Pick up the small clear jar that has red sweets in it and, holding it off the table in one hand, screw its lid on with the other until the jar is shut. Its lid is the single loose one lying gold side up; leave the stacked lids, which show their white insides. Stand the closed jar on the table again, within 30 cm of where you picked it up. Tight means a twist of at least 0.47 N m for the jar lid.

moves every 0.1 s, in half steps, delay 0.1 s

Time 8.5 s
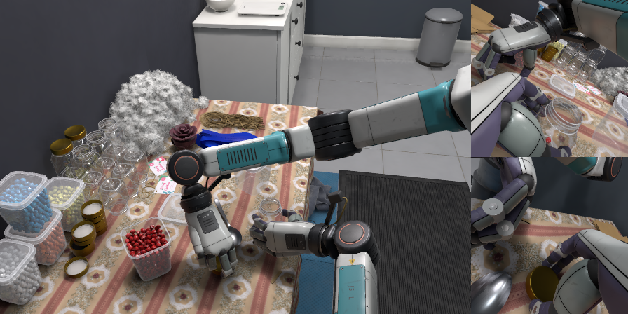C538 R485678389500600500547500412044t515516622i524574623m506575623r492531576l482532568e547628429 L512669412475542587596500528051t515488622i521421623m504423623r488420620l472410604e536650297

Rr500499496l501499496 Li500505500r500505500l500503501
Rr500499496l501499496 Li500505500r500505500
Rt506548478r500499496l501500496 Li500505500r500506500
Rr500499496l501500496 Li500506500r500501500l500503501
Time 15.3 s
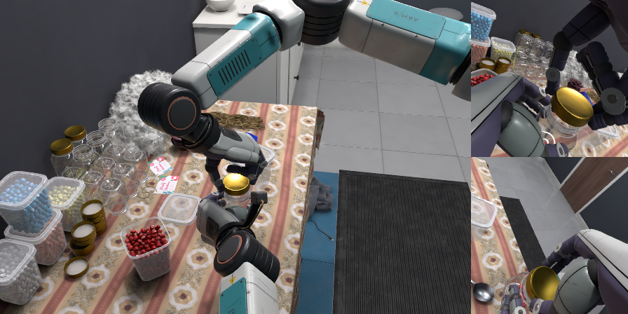C538 R495625395500600500591500541043t515516622i524574623m506575623r492529564l483531556e534561430 L493639394537546581591497460043t512485622i527429623m505425623r489425620l472432608e508602266

hold
Lt507453479
hold
R502502500498500500500 L502502500498500500500
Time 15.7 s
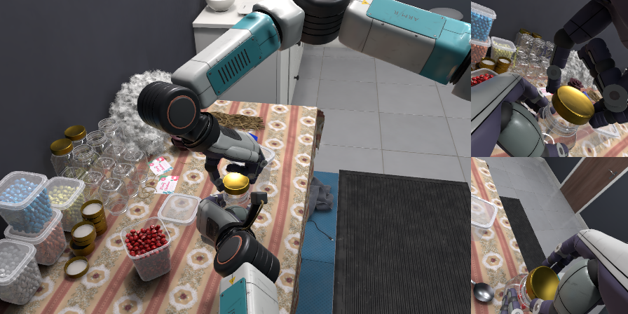C538 R495625395500600500591500541043t515516622i524574623m506575623r492529564l483531556e534561430 L494639394537546581591497460043t513485623i521428623m505425623r487426619l472432608e508602266

R502504498496500498500 L502500498494500499500
R500504498496500498500 L502500498490500499500
R500504498496500500500 L500502498490500497500
L500502498492500497500t506452478r501507499
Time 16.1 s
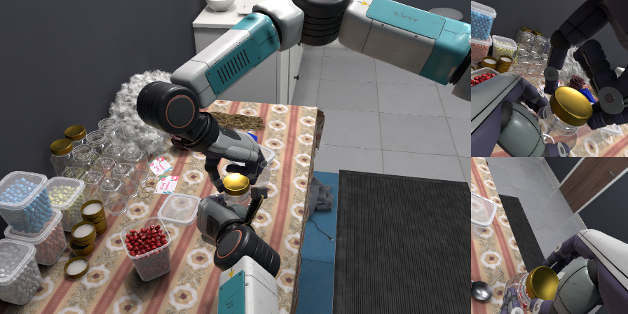C538 R495625395501600498591500541043t515516622i524574623m506575623r492529564l483531556e534561430 L494639394538550578591494460043t514485623i520428623m504426623r487426619l472432608e507598267

L500500498496500500500
hold
L500502500
hold
hold
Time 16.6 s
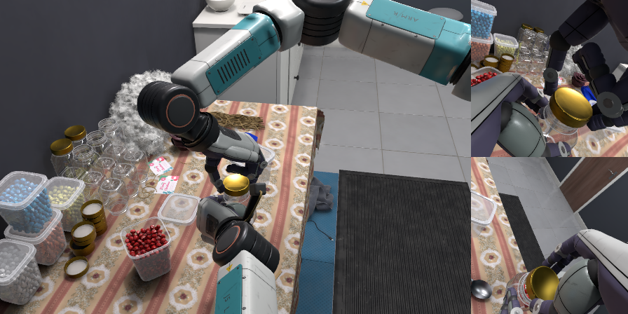C538 R495626394501600497591501541043t515516622i524574623m506575623r492529564l483531556e534562430 L494639393538551577591492460043t516485623i520428623m504426623r488427619l472432608e506595268

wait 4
R500504502494500499500
R499508506492500499500
R499508506494500501500
R500506502
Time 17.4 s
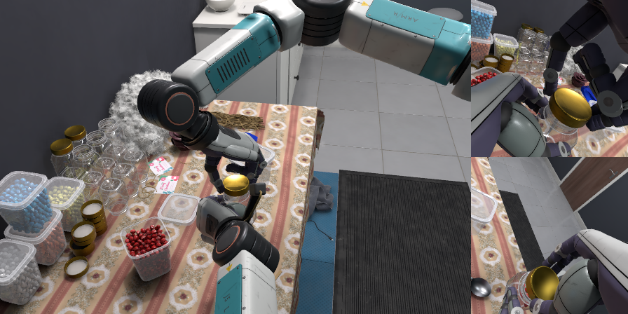C538 R495626395501600494591502541043t515516622i524574623m506575623r492529564l483531556e534562431 L494639393538551577591492460043t516485623i520428623m504426623r488427619l472432608e506595268

R502506498
R500506498
R496504502
R496502502500500498500
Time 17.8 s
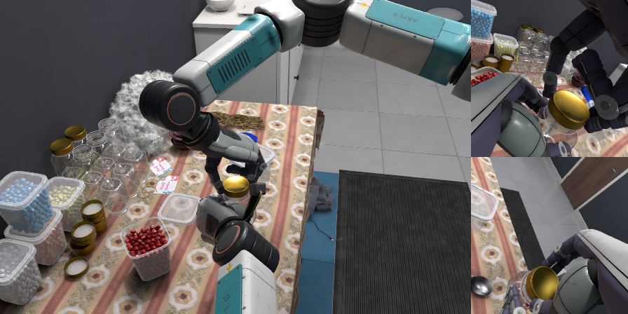C538 R495627395500600492591503541043t515516622i524574623m506575623r492529564l483531556e534563432 L494639393538552577591492460043t516485623i520428623m504426623r488427619l472432608e506595268

R498504500500500496500
R498504500499500494500
R498506500497500492500
R498508500497500490500
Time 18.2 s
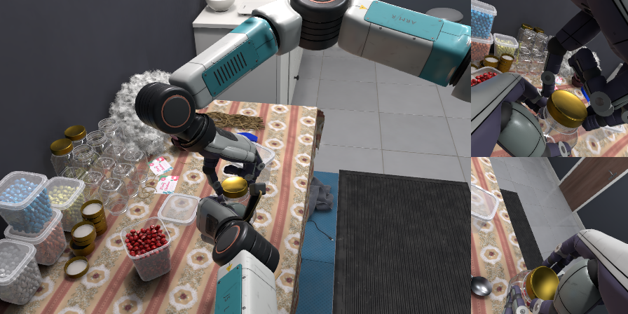C538 R494628395503600492591500541043t515516622i524574623m506575623r492529564l483531556e533564431 L494639393538551577591492460043t516485623i520428623m504426623r488427619l472432608e506595268

R500510500
R502508498500500496500
R502506498
L502500500t503452478
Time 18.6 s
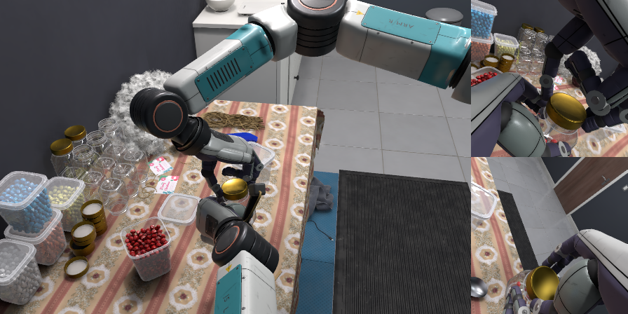C538 R494629395509599491591496541043t515516622i524574623m506575623r492529564l483531556e532566429 L493639393538552577591492460043t516485623i520428623m504426623r488427619l472432608e506595268

R502504500t506548478i498474493
R502504500
hold
hold
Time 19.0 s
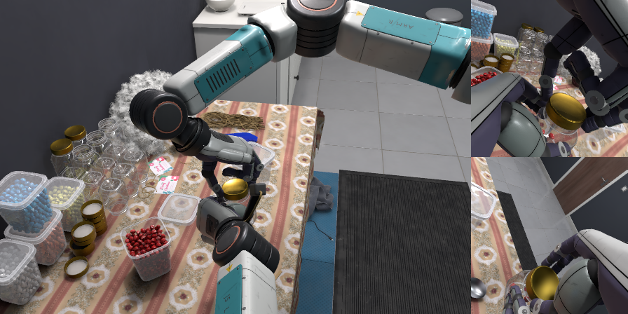C538 R495629395509599491591495541043t515517622i525574623m506575623r492529564l483531556e532566429 L494639393538552577591492460043t516485623i520428623m504426623r488427619l472432608e506595268

hold
hold
hold
hold
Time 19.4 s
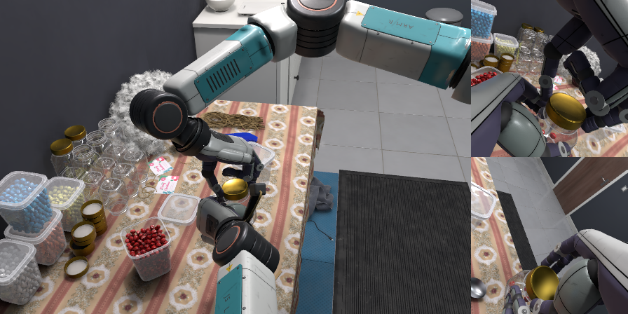C538 R495629395509599491591495541043t515516622i526573623m507575623r492529564l483531556e532566429 L494639393538552577591492460043t516485623i520428623m504426623r488427619l472432608e506595268

R502504500502518502500e502492504 L502500500502496502500
R502504500506540503500t507548478 L502500500502490504500
R502504498508562501500 L502500498502484504500
R502506498506580499500e517502530 L504502498502480504500
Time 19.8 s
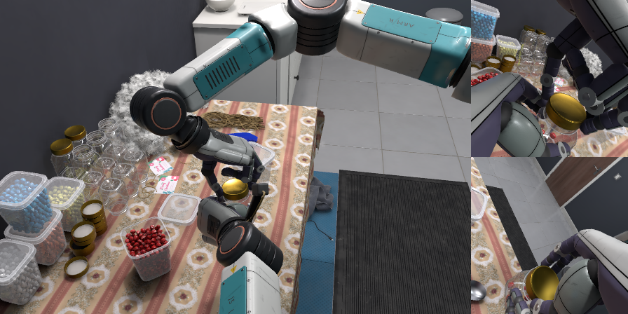C538 R495629395508599491595495532043t515517622i526573623m507575623r492529564l483531556e533566430 L494639394536551578592493462043t515485623i520428623m504426623r487427619l472432608e507598267

R502506500506588501500 L504502498501476506500
R502504498508588501500e530496547 L504500498501476506500
R502502498506588501500 L504498498502478504500
R502502498504590500500e547488557 L504500498504478504500
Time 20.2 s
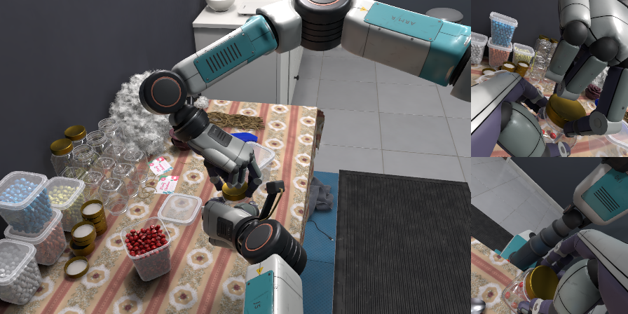C538 R495629395503600495594496465043t516516622i526574623m507575623r492529564l483531556e537567438 L494639393519552583598498480043t515485623i520428623m504426623r487427619l472432608e510609267

R502504500504590502500 L504500500504478504500
R502504500504588502500e560502564 L504500500502478504500e502522518
R500504500504588502500 L504500498502476504500
R500506500502590502500 L504500498504476504500
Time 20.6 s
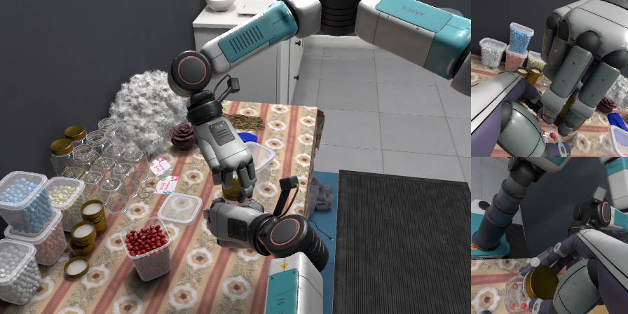C538 R495629394499600498558499419043t516516622i526574623m507575623r492529564l483531556e548566451 L494639393505551586600500494043t515485623i520428623m504426623r487427619l472432608e512616270

R500504498502590502500e566476544 L504500498502478502500
R500504500500590502500 L504500498500478500500
R500504500500588502500e552454521 L504500498500478500500e501512530
R502506500500582500500 L504500500500478502500
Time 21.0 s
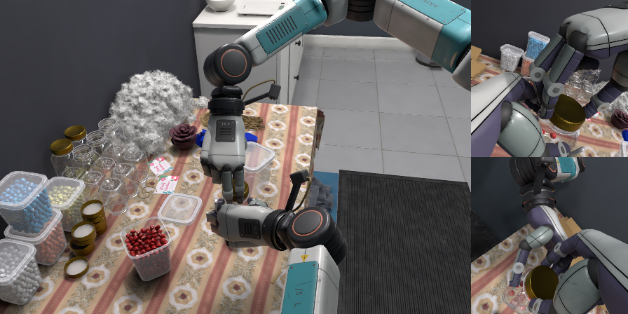C538 R494629394497600502494501400043t516516622i526574623m507575623r492529564l483531556e562562460 L494639393488550586599502512043t515485623i520428623m504426623r487427619l472432608e513622275

R502504500498568500500e525434490 L504500498500482502500
R500506500500552500500t507548477i495474493 L504502498500486500500
R500504498500544500500 L502500500500488500500
R502504500500542500500e499436466 L502500500500490500500
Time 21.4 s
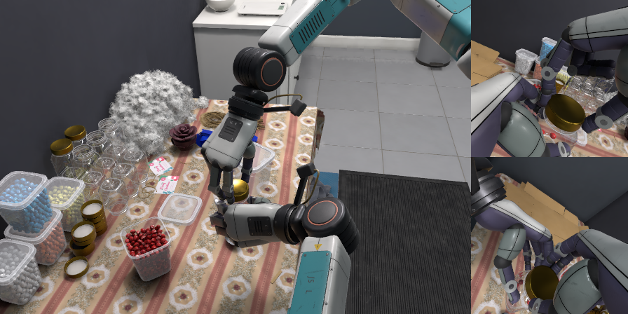C538 R494630394498600502438501422043t517516622i525574623m507574623r492529564l483531556e567549458 L494639393475550583596503528043t515485623i520428623m504426623r487427619l472432608e514625281

R502504500502542500500e500458476 L504500500500490500500
R502506500502542500500e501484490 L502502500500488500500
R500506500500544500500t502548478e501510506 L502502500500488500500
R500504498500544500500e500528518 L502500500500488500500
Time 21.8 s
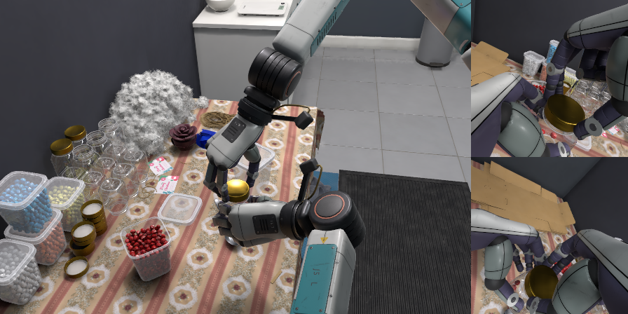C538 R494630395499600503416501445043t520516622i524574623m506574623r492529564l483531556e567540453 L494639393468550580593503536043t515485623i520428623m504426623r487427619l472432608e515627285

R500506500500558498500e492550523 L502500500500486500500
R500506502500576498500e479552514 L504500500500482500500
R500506502500586500500 L504500502500478500500e520530540
R500504500502590500500 L504500500500476502500
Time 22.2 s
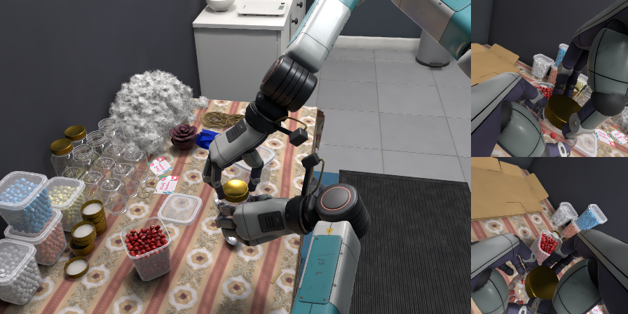C538 R494630395501600503401501487043t518516622i524574623m506574623r492529564l483531556e564549457 L494639393459550576589502546043t515485623i520428623m504426623r487427619l472432608e516629291

R502504500502590500500 L506500501500478502500e524528542
R500506502502588500500 L504500502500478500500e528532543
R500506502500588498500 L504500502500476500500e534534543
R502504500500590498500t502548478 L506500501500478502500e536532543
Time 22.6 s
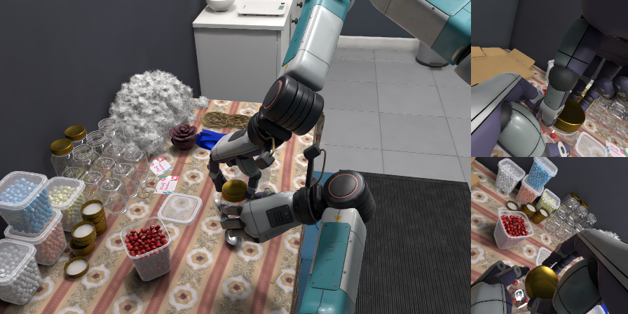C538 R494630395501600502414500552043t518516622i524574623m506574623r492529564l483531556e552548447 L494639393446550568579502561043t515485623i520428623m504426623r487427619l472432608e522637300

R502504500502590498500 L506500501500478502500e536528543
R502506502502588498500 L506502503500478500500e536524543
R502506502500580498500 L506500503500480500500e533518539
R504504500500568498500 L504500500500482500500
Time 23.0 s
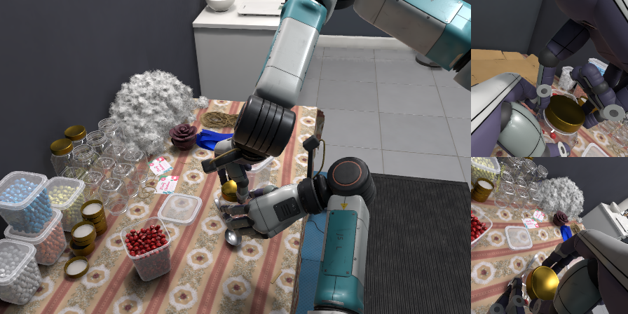C538 R494630395502600500465501594043t514517622i524574623m506575623r492529564l483531556e541548434 L494639393435550557567502574043t515485623i520428623m504426623r488427619l472432608e531644309

R504504500502552498500 L502500498500486500500
R504504500502538498500t510547478m498471488 L502502498500490502500
R504504500500524498500 L502502498500492502500
Rt515547478i497476493 L502502498500496500500
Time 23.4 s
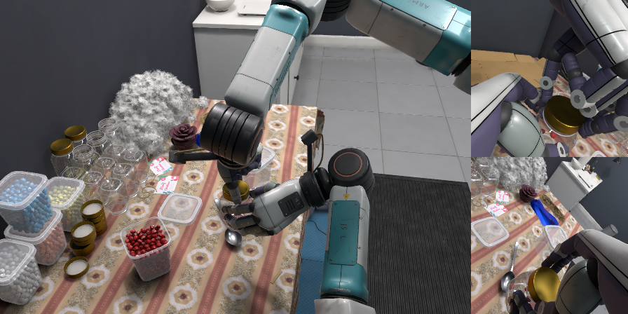C538 R494630395502600499505501600042t507517622i524573623m506576623r492529564l483531556e537551429 L495639393430550551560503580043t513485623i520428623m505425623r488426620l472432608e534645314

R504502500500504498500
Rt518547478 L498502498
hold
R502502500500508498500t519547478i495476494 L500502500500494500500t508453478m500519494e513506515
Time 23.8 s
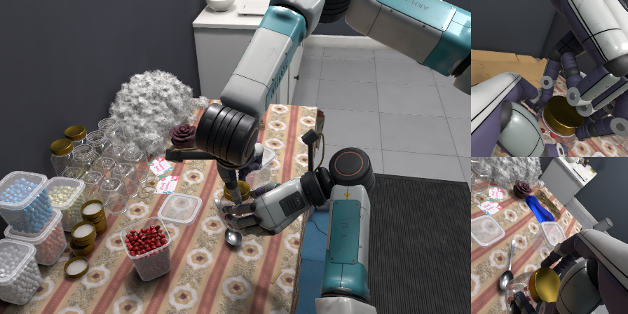C538 R494630395502600499509501600041t506518621i525572623m503576623r492529564l483531556e537551429 L495639393429550550559503581043t512485622i520428623m505425623r488425620l472432608e534645314

R502502500500514498500 L502502500500486500500e532516527
L502502500500486500500e530514527
Rt520547478i496475493 Lt511453478
R500502500502506500500t522547477
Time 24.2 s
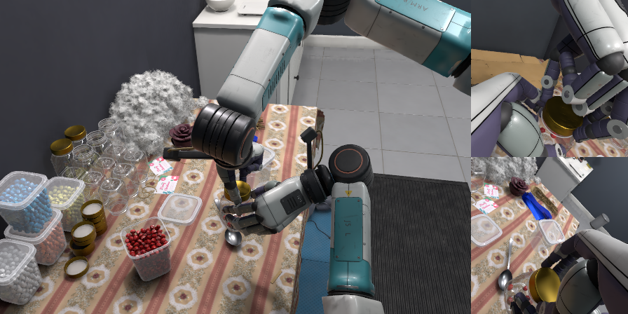C538 R494630395503600498513501599041t506518621i524572623m503576623r492529564l483531556e536552429 L495639393427550547555502583043t510484622i521428623m504424624r488424620l472432608e539648317

Lt513453478m500520493
Rt521546480i496477494m501473489r500500499
Rt511522495i498489498m501487496 L500502498498492502500
Rt500500499i500501500m499500500r499500500 Lt513453477r500508499
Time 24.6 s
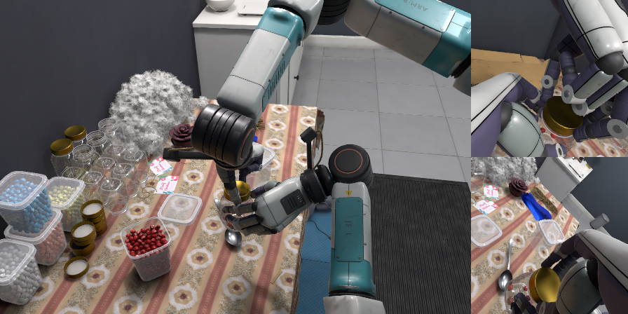C538 R494630395503600499513501599041t506518621i524572623m504576623r492529564l483531556e536552429 L495639393427550547555502583043t511484622i521428623m504424624r488425620l472432608e539648317

Rt501500500m499501500r499500500 L500502500500494500500
Rt503500500r500501500
Rt503500500i499501500m500501500r500500499 L498500500
R502502500t502499500i500502500m500503500r500500499
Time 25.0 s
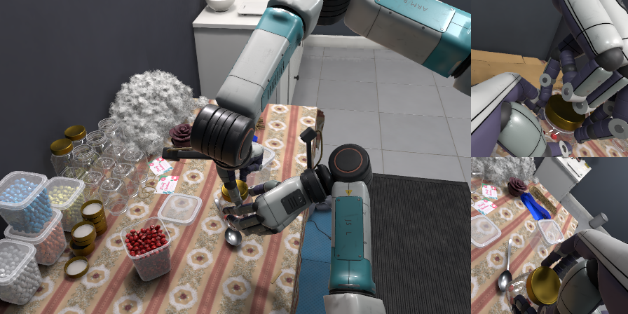C538 R494630395503600499515501599045t504515621i525574623m503577623r492529565l483531556e536552428 L495639393426550545553503584043t520485623i520427623m503427623r487429619l472432608e539648318

Rt504496500i499506500m500506500r500500502l500500502 Lt502452477m501515495r500502500
Rt508494500i499509500m501508500r500500503l500499505
Rt511492501i499510500m502509500r500501509l500499508 Lt499452477
Rt512493501i500506500m502505499l500501506
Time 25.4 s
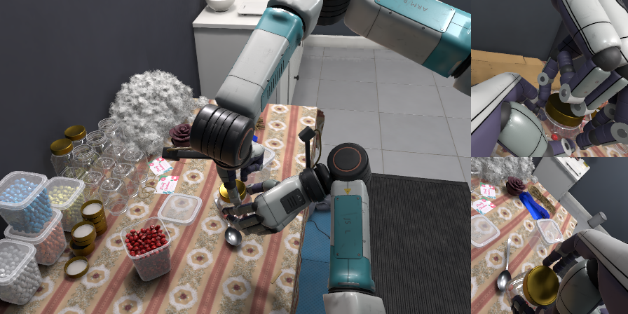C538 R494630395503600499516500599054t506512621i524580623m504583624r492529566l482531558e536552428 L495639393426550544552503585042t523485622i519427623m503428623r487431619l472432608e539648319

R498496500t513495501i500502500m502501499r500501506l500501504 Lt497453478i501533490m502515495r501502500
R498490498t512496501r499502505l500502507
R498478498t512497501m501498500
R498468498 Lt498453478m500517494r500505499
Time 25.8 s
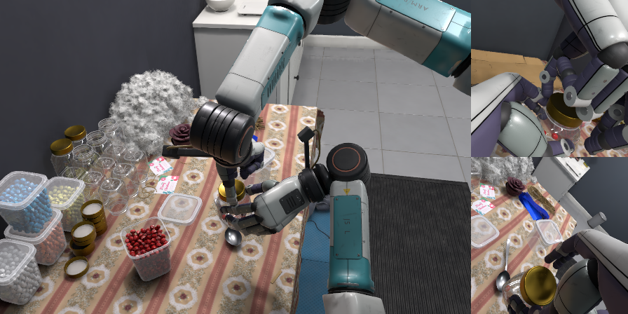C538 R494629396503600499515500599062t515509622i524586623m506587623r492530575l482531566e536551429 L494639393426550545553502585043t521484622i525427623m504426623r488429620l472432608e539648318

R502462504500492500500t499501500 L513500511500504500500
R505458514500480500500t493503500 L528498529500510500500e501494514
R508462523500472500500 L544504548500516500500e492484521
R510474525500470500500t496502500 L556518563500522500500e488480525
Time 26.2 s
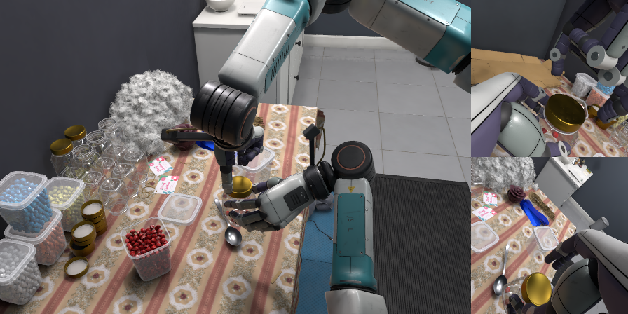C538 R494622396503600499511500599063t521507622i524586623m507585623r491532578l482532570e540547431 L497639395427550546555502584043t516484623i526428623m505425623r488427620l472432608e540648320

R509482529500470500500 L555546561500524500500e501496516
R511486533500470500500 L544574548500524500500t503453478m500519493r500508499e522518498
R513488537500470500500 L529584531500518500500e531526487
R514488543500470500500 L517578516500510500500
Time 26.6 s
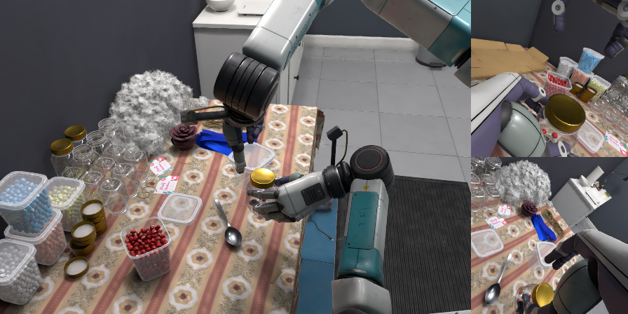C538 R497615403503600500485501599061t515510622i524586623m507585623r491532578l482532570e548544439 L509648409436550559569503572043t516484623i526428623m505425623r488427620l472432608e541648323

R515490554500470500500e561494554 L507562507500506500500t504453478i494533489r501509498
R520492564500472500500e571500559 L502546502
R520492564500478500500 L500528498
R517496558500486500500
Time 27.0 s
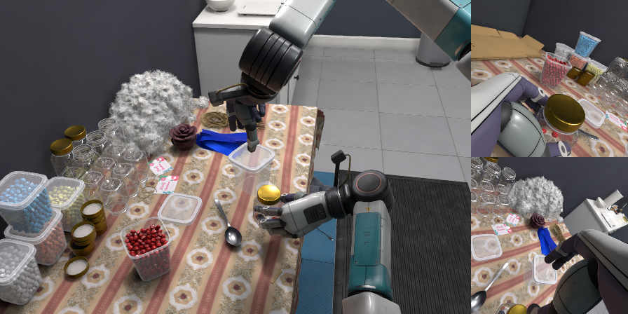C538 R500613415503600500463501593061t515510622i524586623m507585623r491532578l482532570e561544451 L511662412439549562573503569043t517484623i523427623m505425623r488427620l472432608e546651321

R514500543500492500500 Li497533489r500507499
R511500531
R506500519
hold
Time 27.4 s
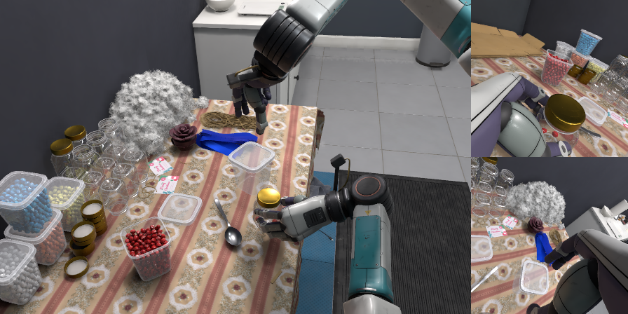C538 R503612425503600500456501590061t515510622i524586623m507585623r491532578l482532570e571547460 L511663411439549562573503569043t517485623i525428623m505426623r488427620l472432608e546652320

hold
L500510500500500498500i494534488m500518494
L500520500498500498500
L500524500498500498500i497533489
